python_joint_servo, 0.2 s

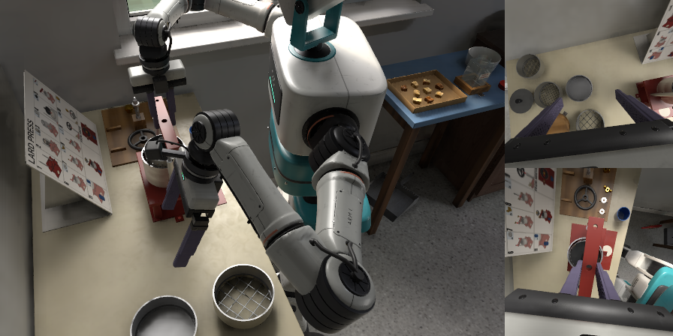R joints 100 27 -86 103 -79 97 151, 417 -82 264, -1 0 -100, -96 -27 1, 32. L joints 115 77 -88 136 -86 97 71, 369 309 312, 34 7 -94, 21 -98 0, 128. Torso joints 380. Base. Camera 284 798 997, -8 -69 -72, -100 8 4
right.servo_j([1.740, 0.479, -1.499, 1.800, -1.385, 1.686, 2.633])
right.gripper.move(0.032)
left.servo_j([2.015, 1.341, -1.543, 2.376, -1.499, 1.702, 1.233])
left.gripper.move(0.128)
torso.move(0.380)
base.move(0.000, 0.000, 0.000)

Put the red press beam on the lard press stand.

right.servo_j([1.734, 0.457, -1.504, 1.755, -1.399, 1.683, 2.609])
right.gripper.move(0.020)
left.servo_j([2.016, 1.343, -1.542, 2.378, -1.499, 1.702, 1.234])
